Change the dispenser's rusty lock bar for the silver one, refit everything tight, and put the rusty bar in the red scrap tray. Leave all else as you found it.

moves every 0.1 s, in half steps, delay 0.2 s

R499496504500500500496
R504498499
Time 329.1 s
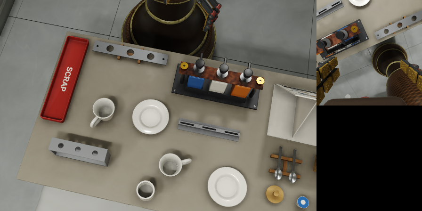C570 R528737409500600500418500557132e521604493

R509500494498496500483
R520504484498492500500
R530508473500488500473
R538510465500486500500
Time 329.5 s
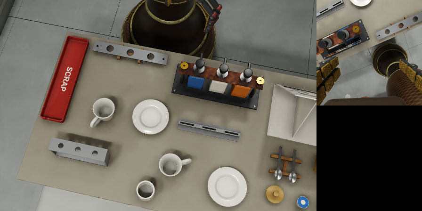C570 R530737407500600500416500554122e522604491

R541512459500484500474
R543512460498484500500
R542512462498484500479
R542510462498484498500
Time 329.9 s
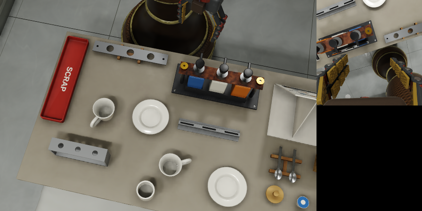C570 R539741399499600500411499545087e526608482

R541510459498484498476
R543512460498484500500
R543512460500484500478
R543512460500484500500
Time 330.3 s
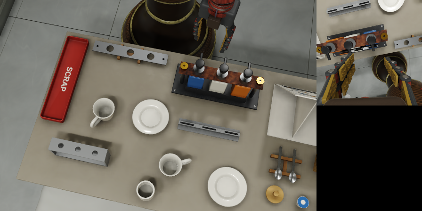C570 R547743391500600500407500536065e529611476

R541512459498484498489
R535516468498486498500
R524522480498490500500
R512524492
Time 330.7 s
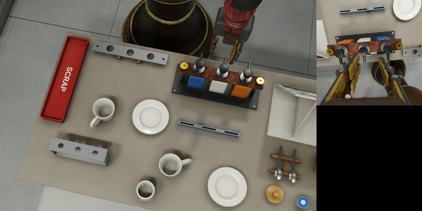C570 R555747382500600501403500525043e533617467

R504520499
R500512502
hold
hold
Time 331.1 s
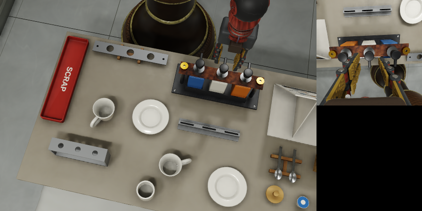C570 R558752380500600500402500522043e536621463

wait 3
R499496504
R499494506
hold
R499494504
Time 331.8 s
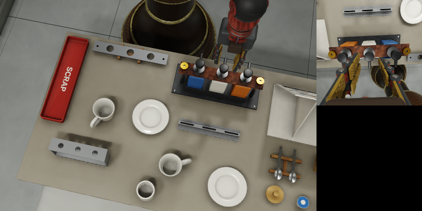C570 R558752380500600500402500522043e536621462

hold
hold
R500502502
R500508502
R500520502
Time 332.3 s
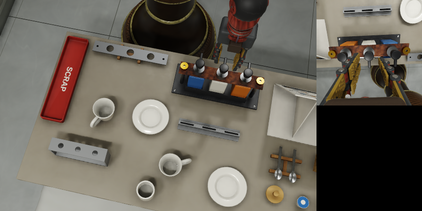C570 R558752380500600500402500522043e536621463

R498528500
R498532500
R500530502
R499524504
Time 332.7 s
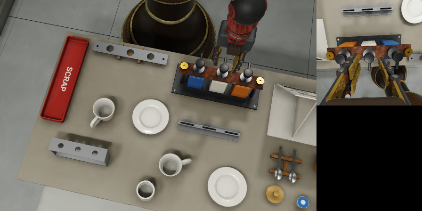C570 R558757379500600500402500522043e536623460

R499514504
R499504504
hold
hold
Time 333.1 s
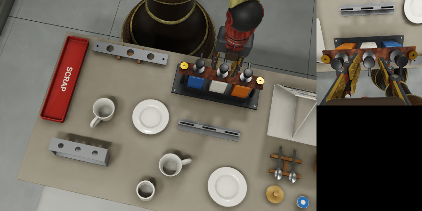C570 R558762379500600500402500522043e537625458

R500496502500500500478
hold
hold
hold
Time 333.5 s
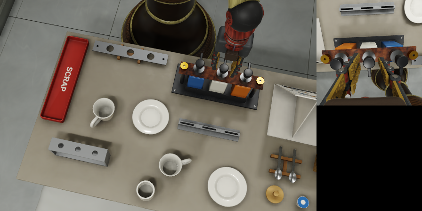C570 R558762379500600500402500522043e537625458

hold
hold
hold
hold
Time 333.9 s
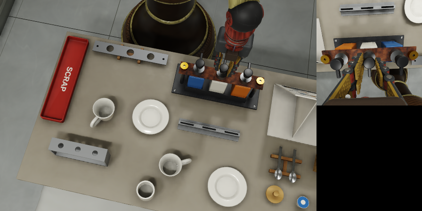C570 R558762379500600500402500522026e537625458

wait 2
R499488504
R499478504
R499464504
R497452504
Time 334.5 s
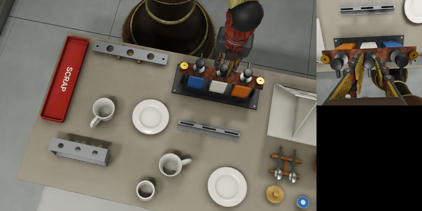C570 R558762379500600500402500522025e537625458

R491454502
R483468503
R466482497
R445492497
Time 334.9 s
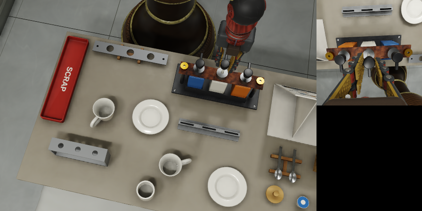C570 R557754380500600500402500522025e535621462

R423498497
R407496496
R393496497
R385498495
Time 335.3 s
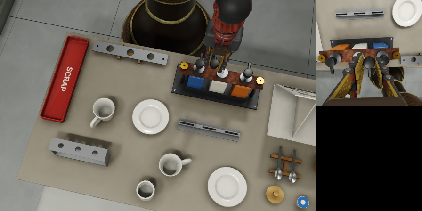C570 R544753378500600500402500522025e528620462

R385506495
R389520494
R405542495
R425560497
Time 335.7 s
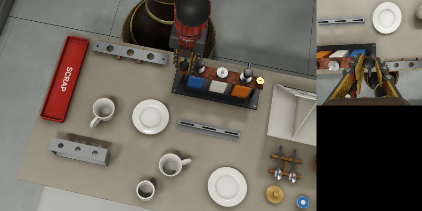C570 R524753377501600500402501522025e521621461

R451582498
R469600500
R487612504
R495610503
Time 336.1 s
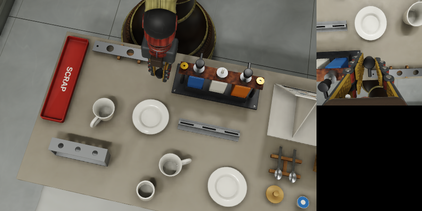C570 R507766375500600501402500522025e513627454

R502598502
R504584503
R504564503
R501550504498498500500
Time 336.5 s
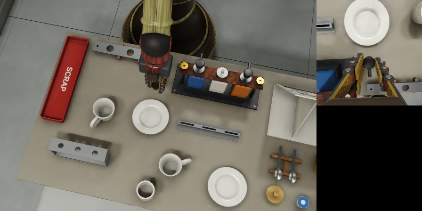C570 R505788375500600501402500522025e511640444

R500532502
R500520502498500500517
R502508502
hold
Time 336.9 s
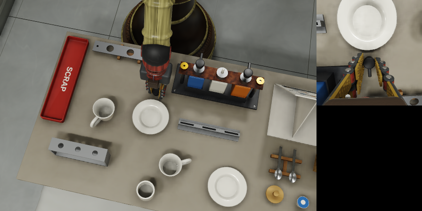C570 R506801375500600500402500521025e511648439

hold
hold
hold
hold
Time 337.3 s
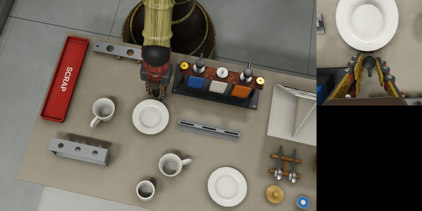C570 R506802375500600500402500521031e511648439

hold
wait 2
R500488502
R500476502
R498456502
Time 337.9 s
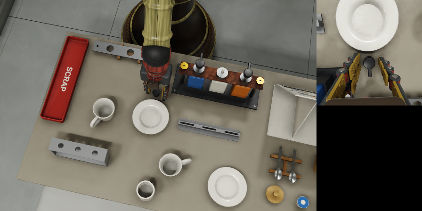C570 R506802375500600500402500521042e511648439

R499440504
R499418504
R499402504
R500384500
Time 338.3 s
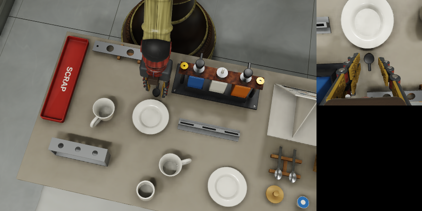C570 R506792375500600500402500521042e511643442

R504376503
R515382505
R531398510
R554424517
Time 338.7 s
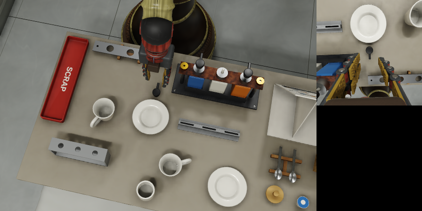C570 R506769375500600499402500521042e512630452

R576446519
R593470525
R601486526
R591494524
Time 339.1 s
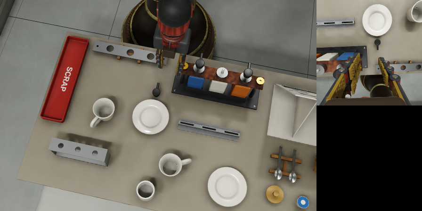C570 R519755378500600499402500521042e518621461

R573496521
R552500517
R532506513
R515520507
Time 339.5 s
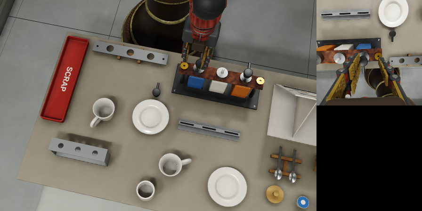C570 R536755383499600500402499521042e526619464

R505530503
R502530502
R500520502500500498478
R499508504
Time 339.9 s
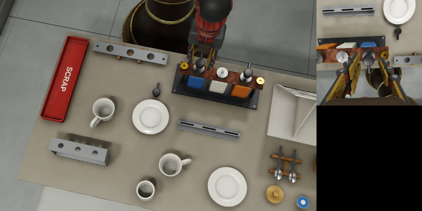C570 R539760383500600500402500521042e528621463

R499500504
hold
hold
hold
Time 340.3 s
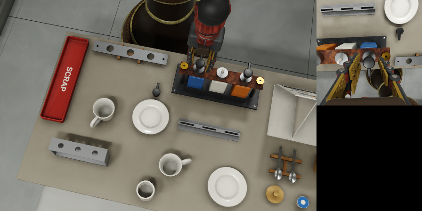C570 R539762384500600500402500521037e528622461

hold
hold
hold
hold
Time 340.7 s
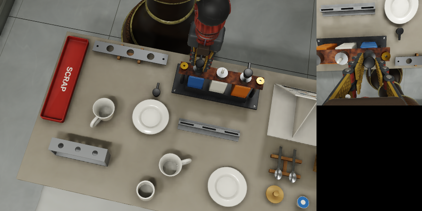C570 R539762384501600500402500521026e528622461

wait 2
R500490502
R498480502
R498466502
R497454504498500502500
R489458506
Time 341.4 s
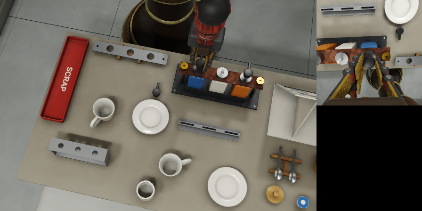C570 R540762384501600501402500521025e528622461

R478476510
R459490510
R440494512
R418496520
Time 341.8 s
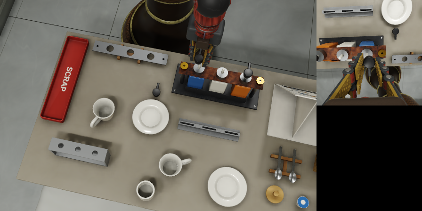C570 R537755384500600499402500521025e527619465

R403498525
R392504527
R392512527
R403530523
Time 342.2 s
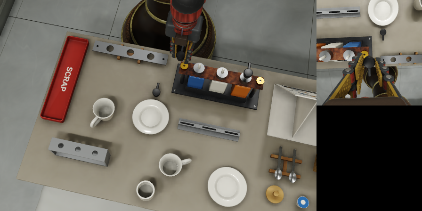C570 R522755387501600500402501521025e520617468

R420552521
R444578515
R463596511
R482608507
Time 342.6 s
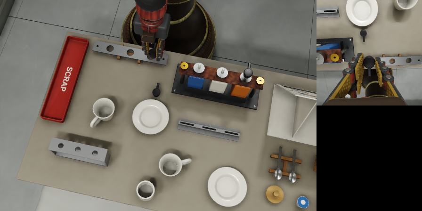C570 R502761392501600500402501521025e511619467

R495610505
R502600502
R502586502
R502566502
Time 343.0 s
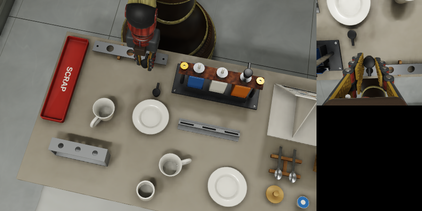C570 R496783393500600501402500521025e507630456

R501552504
R502534502
R502522502500500500517
hold
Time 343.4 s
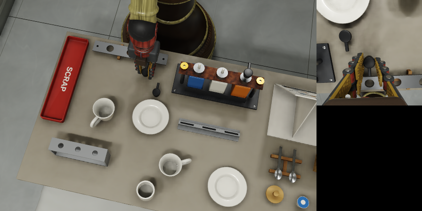C570 R496799393500600500402500521025e505641447

hold
hold
hold
hold
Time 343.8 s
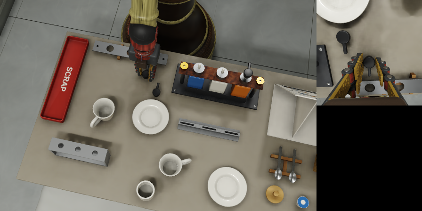C570 R497801393500600500402500521031e505642446

hold
hold
R500488502
R500476502
R500456502
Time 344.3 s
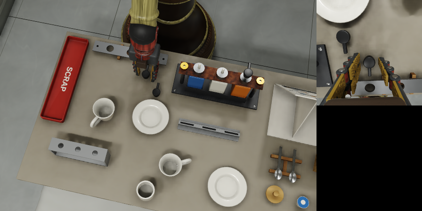C570 R497801393500600500402500521042e505642446

R499438504
R500414502
R500398502
R502380500
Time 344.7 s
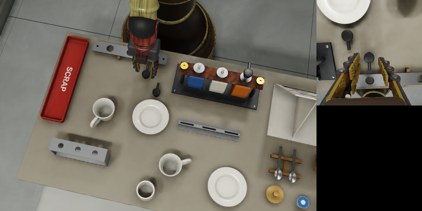C570 R497792393500600500402500521042e506637450

R508376500
R526384495
R547402491
R574428486
